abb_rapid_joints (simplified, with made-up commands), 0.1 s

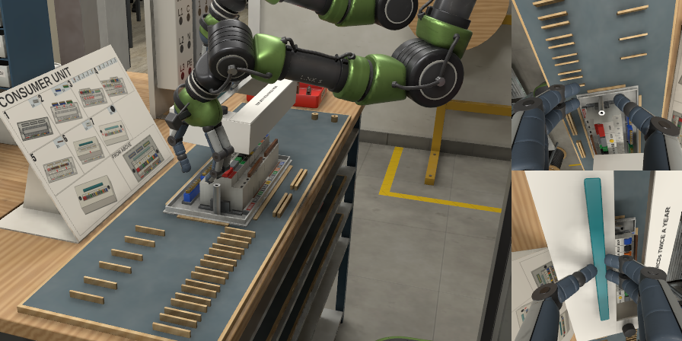R joints -30 27 81 -20 -81 -145, 594 46 1086, -11 0 -99, -99 11 11, 9, tips 0 -8 142, 12 18 146, -12 18 146. L joints 26 10 95 29 -77 134, 546 390 1029, -1 -1 -100, 94 -35 0, 45, tips 0 31 146, 12 -30 147, -12 -30 146. Torso joints 821. Base. Camera 216 1399 1509, 20 -89 -41, -97 -23 1
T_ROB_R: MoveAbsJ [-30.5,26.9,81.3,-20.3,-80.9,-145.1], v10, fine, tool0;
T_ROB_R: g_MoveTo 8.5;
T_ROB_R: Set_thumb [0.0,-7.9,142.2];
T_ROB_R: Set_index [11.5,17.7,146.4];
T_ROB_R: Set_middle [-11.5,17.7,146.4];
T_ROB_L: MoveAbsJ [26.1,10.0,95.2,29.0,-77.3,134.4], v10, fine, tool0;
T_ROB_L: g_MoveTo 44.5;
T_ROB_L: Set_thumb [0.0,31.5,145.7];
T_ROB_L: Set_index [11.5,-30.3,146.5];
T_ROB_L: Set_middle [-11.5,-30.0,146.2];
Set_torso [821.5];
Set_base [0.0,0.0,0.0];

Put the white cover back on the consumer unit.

T_ROB_R: MoveAbsJ [-37.4,32.0,72.8,-22.6,-79.6,-138.3], v400, fine, tool0;
T_ROB_R: g_MoveTo 0.0;
T_ROB_R: Set_thumb [0.0,24.2,120.1];
T_ROB_R: Set_index [11.5,-17.8,127.1];
T_ROB_R: Set_middle [-11.5,-18.2,126.4];
T_ROB_L: MoveAbsJ [26.1,10.0,95.2,29.0,-77.2,134.4], v10, fine, tool0;
T_ROB_L: g_MoveTo 44.8;
T_ROB_L: Set_thumb [0.0,32.1,145.2];
T_ROB_L: Set_index [11.5,-30.6,146.6];
T_ROB_L: Set_middle [-11.5,-30.0,146.5];
Set_base [0.0,-0.1,0.0];
